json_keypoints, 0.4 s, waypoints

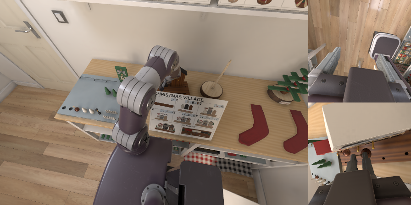R 31 -649 148, 48 -31 -82, -88 -12 -46, 17. L 299 453 209, 0 0 -100, 0 -100 0, 94. Base. Head -80 59. Camera -49 -67 833, 9 -51 -86, -98 -17 0
{"right": {"points": [-26.2, -611.6, 247.0, 47.2, -646.6, 156.9, 15.1, -650.9, 139.8]}, "left": {"points": [299.4, 453.4, 328.8, 299.3, 396.4, 208.8, 299.3, 510.4, 208.8]}, "base": [0.0, 0.0, 0.000], "head": [-1.396, 1.029]}

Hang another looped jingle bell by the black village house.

{"right": {"points": [-21.3, -623.5, 243.3, 51.2, -658.6, 152.7, 20.8, -662.7, 136.6]}, "base": [-0.1, 0.1, 0.000]}
